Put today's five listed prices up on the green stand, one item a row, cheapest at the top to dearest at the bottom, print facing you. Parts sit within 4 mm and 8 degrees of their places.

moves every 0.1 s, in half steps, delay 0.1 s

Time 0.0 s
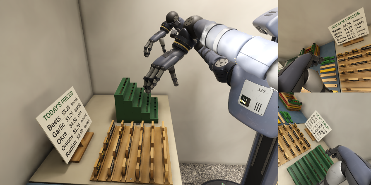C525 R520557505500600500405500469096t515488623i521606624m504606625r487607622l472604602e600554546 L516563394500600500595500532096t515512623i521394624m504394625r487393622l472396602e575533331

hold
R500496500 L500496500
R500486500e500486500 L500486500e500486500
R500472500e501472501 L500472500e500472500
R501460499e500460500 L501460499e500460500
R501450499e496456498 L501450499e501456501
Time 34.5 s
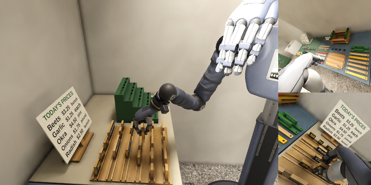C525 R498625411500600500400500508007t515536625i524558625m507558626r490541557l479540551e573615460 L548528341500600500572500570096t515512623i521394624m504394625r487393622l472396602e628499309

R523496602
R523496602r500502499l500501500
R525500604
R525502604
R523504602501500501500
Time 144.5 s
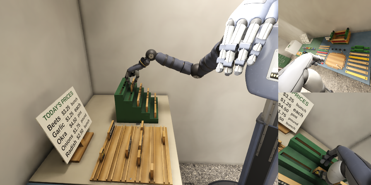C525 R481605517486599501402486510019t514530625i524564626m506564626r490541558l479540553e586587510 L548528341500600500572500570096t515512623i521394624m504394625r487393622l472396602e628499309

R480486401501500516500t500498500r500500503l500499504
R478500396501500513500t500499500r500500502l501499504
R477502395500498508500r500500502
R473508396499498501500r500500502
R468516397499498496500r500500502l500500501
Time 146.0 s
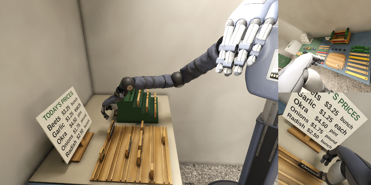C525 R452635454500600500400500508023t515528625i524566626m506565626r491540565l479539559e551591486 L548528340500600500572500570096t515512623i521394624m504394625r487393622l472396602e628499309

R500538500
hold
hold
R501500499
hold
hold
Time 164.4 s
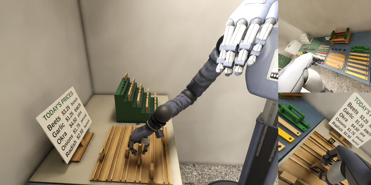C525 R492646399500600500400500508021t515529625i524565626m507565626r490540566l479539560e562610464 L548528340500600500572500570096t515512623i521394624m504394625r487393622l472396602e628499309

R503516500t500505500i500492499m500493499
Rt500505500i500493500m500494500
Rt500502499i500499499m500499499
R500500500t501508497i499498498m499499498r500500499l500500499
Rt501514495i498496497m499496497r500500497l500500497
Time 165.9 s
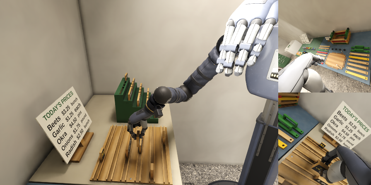C525 R491624405500600500400500508008t515535624i524557626m507558625r491540558l479540553e556605469 L548528340500600500572500570096t515512623i521394624m504394625r487393622l472396602e628499309

R484452599r499501499l500501499
R482454597
R484454596
R484452596r500502499l500501499
R484454599
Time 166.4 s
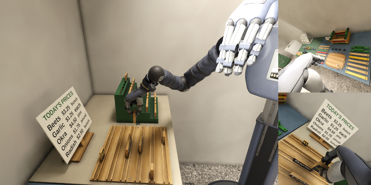C525 R487611431500600499400500508008t515535624i524557626m507558625r490541557l479541551e559598486 L548528340500600500572500570096t515512623i521394624m504394625r487393622l472396602e628499309

R484458599
R484460599
R484464601
R482468603501500501500
R484472604504500504500
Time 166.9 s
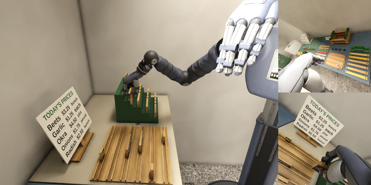C525 R483600458500600499400500507008t515535624i524557626m507558625r490543556l478542551e564593496 L548528340500600500572500570096t515512623i521394624m504394625r487393622l472396602e628499309

R485476603505500509500
R486478604507502513500
R485482606507502516500
R485486606508502520500
R486492604509502521500
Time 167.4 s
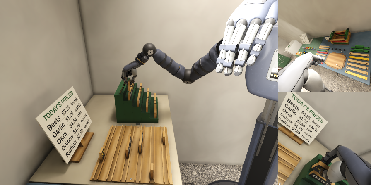C525 R479593487491600503401491508008t515535624i524557626m507558625r490543556l478542551e571592500 L548528340500600500572500570096t515512623i521394624m504394625r487393622l472396602e628499309

R486494604509502521500e531504509
R485496606508502520500
R485494606508502520500
R485496606508502517500
R486500602505500514500
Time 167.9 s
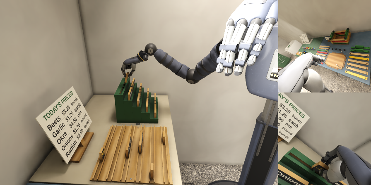C525 R474591516473596511404472508008t515535624i524557626m507558625r490543556l478542551e578593502 L548528340500600500572500570096t515512623i521394624m504394625r487393622l472396602e628499309

R488512580504500510500
R492520558
R495516530
hold
hold
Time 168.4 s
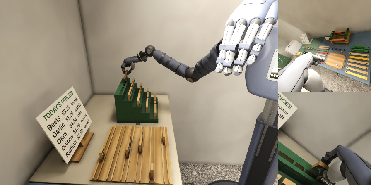C525 R471594535466593513406465507008t515535624i524557626m507558625r490543556l478542551e577591504 L548528341500600500572500570096t515512623i521394624m504394625r487393622l472396602e628499309

hold
hold
hold
R500522497503504500500
R499542496504506502500t502513496i498492497
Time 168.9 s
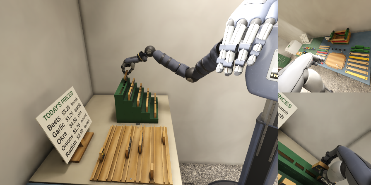C525 R471595535466593514407465507007t515535624i524557626m507558625r490543556l478542551e577591504 L548528340500600500572500570096t515512623i521394624m504394625r487393622l472396602e628499309

R500540497
R501524499
R504510496
R509504492500500497500
R502502493499500490500
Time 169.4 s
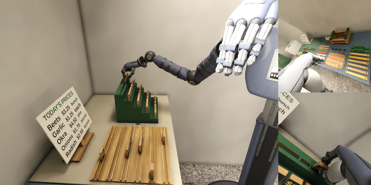C525 R472602534466593516407465509008t515535624i524557625m507557625r490543556l478542551e580595501 L548528340500600500572500570096t515512623i521394624m504394625r487393622l472396602e628499309

R492502497495498483500
R486506503489498477500
R486508508486498477500
R486512511485498478500
R487514510486498480500
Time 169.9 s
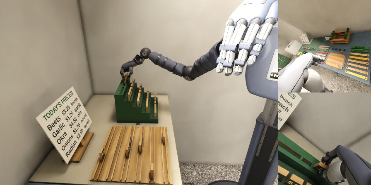C525 R470604535482598508402481509007t515535624i524557625m507557625r490543556l478542551e573589505 L548528341500600500572500570096t515512623i521394624m504394625r487393622l472396602e628499309

R493510504493498487500
R497504500499500496500
hold
hold
Rt502510497i499494498m499496498
R501500501t501503499i500498499m500499499
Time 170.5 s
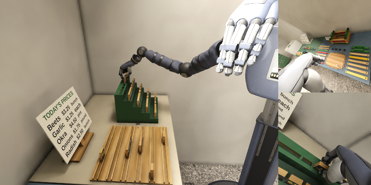C525 R469605535490599503401489509008t515535624i524557625m507557625r490543556l478542551e568584506 L548528340500600500572500570096t515512623i521394624m504394625r487393622l472396602e628499309

R503498500t500499500i500501500m500501500
R503492500t500498500i500502500m500502500
R501468499t500496500i500503500m500503500
R500444492t500496500i500503500m500503500
R495438463i500504500m500503500r500500501l500500501
R490452432t500497500i500505500m500504500r500498504l500499503
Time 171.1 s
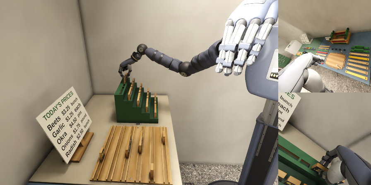C525 R469599535489599503401489509015t515531624i524561625m506561625r490543556l478542551e567582507 L548528341500600500572500570096t515512623i521394624m504394625r487393622l472396602e628499309

R487476408r500499504l501497504
R484502396r500498507l501498505
R484514394499500499500m500501500l500499503e495510491
R484514394r500500504l500500502
R485514395499498499500r500500502l500500502
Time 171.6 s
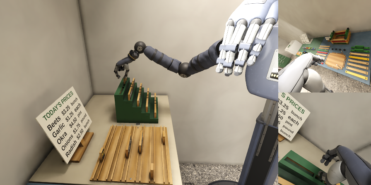C525 R465594511490599504401490510022t515528624i524565625m507565625r490540563l479539556e565583505 L548528340500600500572500570096t515512623i521394624m504394625r487393622l472396602e628499309

R485516395497498497500r500500502
R484520396
R483524395499500496500l500500502
R484528396499498496500
R484530399497498497500
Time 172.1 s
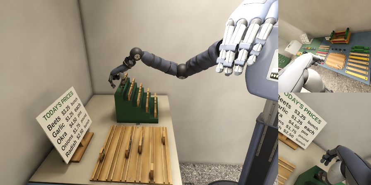C525 R460600483493600503401492509022t515528624i524565625m507565625r490540566l478539558e559584501 L548528340500600500572500570096t515512623i521394624m504394625r487393622l472396602e628499310

R485534401497498497500
R485538401499500496500l501500500
R485542403499500496500
R484544405497498497500
R487548405497498497500
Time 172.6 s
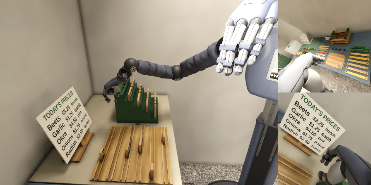C525 R456609456496600502400496509022t515528624i524566625m507565625r490540566l479539559e549584492 L548528340500600500572500570096t515512623i521394624m504394625r487393622l472396602e628499310

R487550408497500497500
R487554408497500497500
R487554408
R487554408
R487554408499500499500
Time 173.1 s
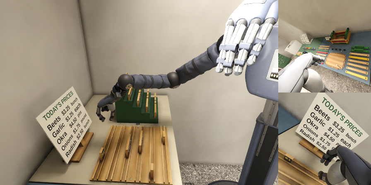C525 R452623431499600500400499508022t515528624i524566625m507565625r490540566l479539559e541590475 L548528340500600500572500570096t515512623i521394624m504394625r487393622l472396602e628499310

R488554409
R488554415
R490554435
R495548457
R498528480
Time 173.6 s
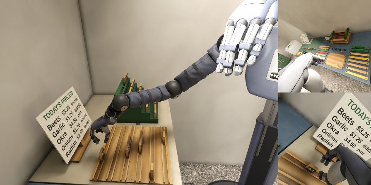C525 R448638408501600500400501508022t515528624i524566625m507565625r490540566l479539559e538594454 L548528340500600500572500570096t515512623i521394624m504394625r487393622l472396602e628499310

hold
hold
R501500501
R503500503501500501500
R508500514503500511500
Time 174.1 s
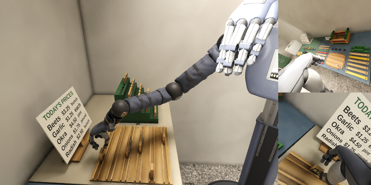C525 R448642405500600500400500508022t515528624i524566625m507565625r490540566l479539559e538595451 L548528340500600500572500570096t515512623i521394624m504394625r487393622l472396602e628499310

R514500526501502521500
R518502533501502527500
R518500530501502524500e530514552
R512500519501502516500
hold
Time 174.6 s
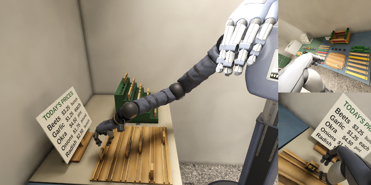C525 R450642411483598501402483509022t515528624i524566625m507565625r490540566l479539559e545599461 L548528341500600500572500570096t515512623i521394624m504394625r487393622l472396602e628499309

hold
hold
R488500473
R478500451
R484500460
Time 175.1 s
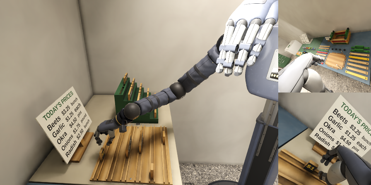C525 R450642410480598502402480510022t515528624i524566625m507565625r490540566l479539559e545599460 L548528340500600500572500570096t515512623i521394624m504394625r487393622l472396602e628499309

hold
R500500500
hold
hold
hold
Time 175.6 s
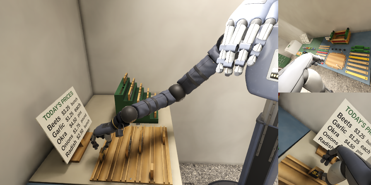C525 R448642405480598502402480510022t515528624i524566625m507565625r490540566l479539559e543599455 L548528340500600500572500570096t515512623i521394624m504394625r487393622l472396602e628499309

R500522500
R501542501t500504500i500496500m500496500
R504542502i500495500m500495500
R503528503t500504500i500495500
R501514501t500504500i500494500m500495500
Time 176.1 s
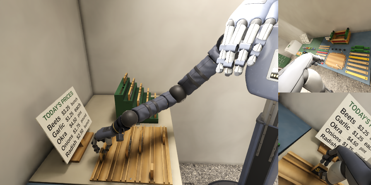C525 R448649405480598502402480510017t515531624i524563626m507562625r490540566l479539559e544600454 L548528340500600500572500570096t515512623i521394624m504394625r487393622l472396602e628499309

Ri500495500m500495500
Rt500504500i500494500m500495500
Rt501500500i499498500m500499500
Rt501506498i499497499m500498499
Rt502512496i498495497m499496497r500500497l500500498
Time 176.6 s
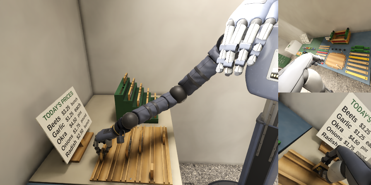C525 R448650406480598502402480510010t515533625i524557626m507557626r490540566l479539559e545600453 L548528340500600500572500570096t515512623i521394624m504394625r487393622l472396602e628499309

R500498500t502516495i499494497m499494497
R503486500t501514495l501500497
R506470500t501514496i499493498r500500497l501501497
R503450500
R500434503m500494497r500500497l500500498
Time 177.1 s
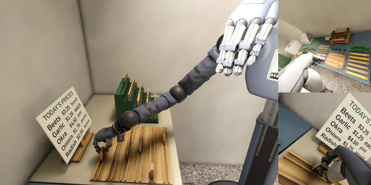C525 R449647406480598502402480510008t515535624i524557625m506557625r490540562l479539556e545600454 L548528340500600500572500570096t515512623i521394624m504394625r487393622l472396602e628499309

R502418517r500500497l500500498
R508410534
R511418558r500501497l500501498e494474566
R515434580
R515442591
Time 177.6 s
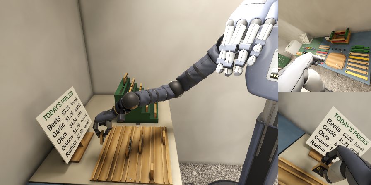C525 R450627413480598502403480510008t515535624i524557626m506557625r491540558l479540553e543596465 L548528340500600500572500570096t515512623i521394624m504394625r487393622l472396602e628499309

R516444592r499501499l500501499
R516446592
R515446591
R516448592r500501499l500501499
R518450594
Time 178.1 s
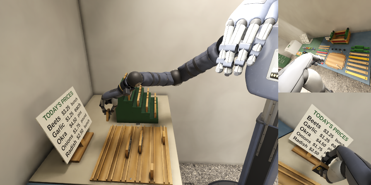C525 R454612438480598502403480510008t515535624i524557626m506557625r490542557l478541552e548587487 L548528340500600500572500570096t515512623i521394624m504394625r487393622l472396602e628499309

R518454597
R516458598
R515462599503500500500
R516464601504500502500
R519470601504502504500
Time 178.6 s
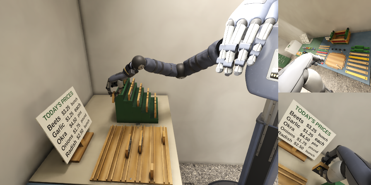C525 R459600464480598502403480509008t515535624i524557626m506557625r490542556l478542551e558583501 L548528340500600500572500570096t515512623i521394624m504394625r487393622l472396602e628499309

R520476602507502507500
R519482604511502509500
R519486604511502509500
R520488605510502510500e549504519
R520490605511502512500
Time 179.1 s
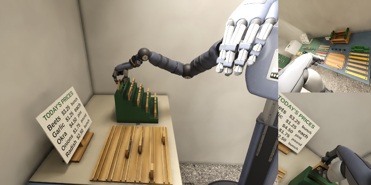C525 R464593492474596509404473509008t515535624i524557626m506557625r490542556l478542551e571586506 L548528340500600500572500570096t515512623i521394624m504394625r487393622l472396602e628499309

R519492604511500509500
R519496601508500506500
R517508581504502504500
R511520555
R505516528501500501500
